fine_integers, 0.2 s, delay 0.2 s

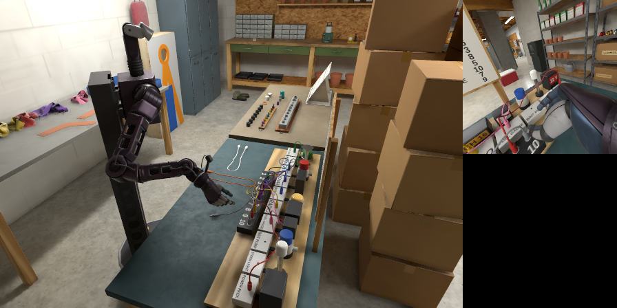R 280 -576 172, 79 -13 -61, -17 -98 -2, 19, tips 13 18 104, 12 61 105, 5 37 62, -8 33 55, -18 33 50. Base. Camera 2 -1352 838, 30 81 -50, 94 -35 -2
27955,-57564,17240,27506,-2558,13657,1851,1277,1768,10432,1224,6085,10530,488,3674,6198,-820,3334,5529,-1767,3275,5023,0,0,0

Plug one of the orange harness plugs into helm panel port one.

25831,-56011,24806,27506,-2537,13690,1848,1297,1777,10431,1250,5984,10526,526,3650,6174,-825,3348,5478,-1737,3259,5026,-6,-25,2
